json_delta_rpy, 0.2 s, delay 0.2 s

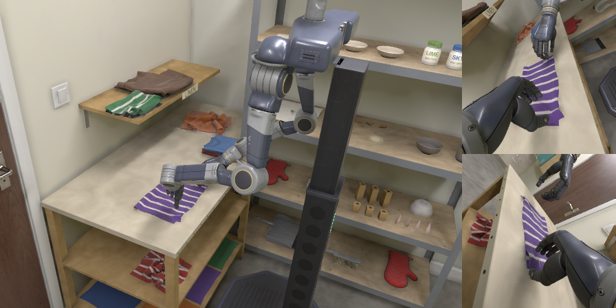R 403 -57 830, 44 8 -89, 39 88 27, 40, tips 15 20 124, 21 74 125, 4 75 125, -13 75 122, -28 77 109. L 403 190 888, 5 -3 -100, -38 92 -5, 40, tips 15 -19 124, 21 -74 125, 4 -74 125, -12 -75 121, -28 -77 109. Base. Camera -222 1259 1837, 31 -80 -50, -91 -40 7

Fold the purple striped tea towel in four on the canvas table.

{"right": {"position": {"x": 0.9, "y": -9.0, "z": 8.0}, "rotation": {"roll": -0.8, "pitch": 2.6, "yaw": 1.7}}}
